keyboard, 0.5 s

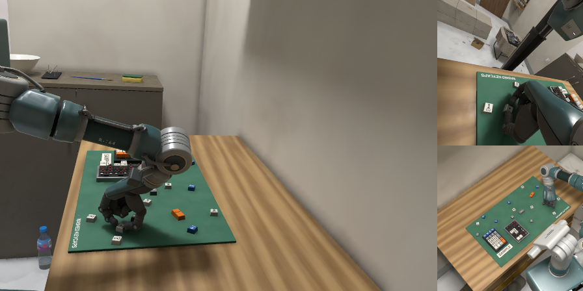R -168 453 744, 0 100 -1, -92 0 39, 8, tips 18 31 106, 18 63 108, 7 44 74, -9 40 66, -21 39 59. Base. Camera 463, 3 32 95, 100 -9 0

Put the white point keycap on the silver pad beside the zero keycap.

> x4 thumb 0 3 0 index 0 -4 0
